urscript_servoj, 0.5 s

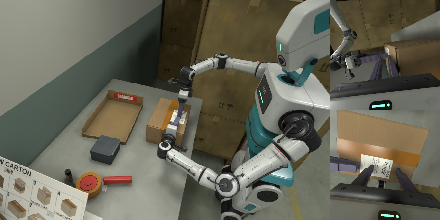R joints 80 28 -82 89 81 -92 -121, 495 -120 147, 0 1 -100, 1 -100 -1, 84. L joints 40 25 -48 67 128 -67 -3, 497 -18 157, -8 -99 -13, 1 13 -99, 20. Torso joints 399. Base. Camera 449 847 911, 11 -77 -62, -97 -22 10
servoj([1.3881, 0.4926, -1.4348, 1.5484, 1.4141, -1.6120, -2.1110]) # right
rq_move(87) # right
servoj([0.7047, 0.4398, -0.8378, 1.1678, 2.2421, -1.1687, -0.0480]) # left
rq_move(216) # left
set_torso([0.399])
set_base([0.000, 0.000, 0.0000])

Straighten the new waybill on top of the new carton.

servoj([1.4855, 0.5649, -1.3639, 1.5859, 1.5059, -1.7295, -2.1431]) # right
rq_move(86) # right
servoj([0.7281, 0.5371, -0.8445, 1.3348, 2.2666, -1.1228, 0.0664]) # left
rq_move(215) # left
set_base([0.000, 0.000, -0.0002])
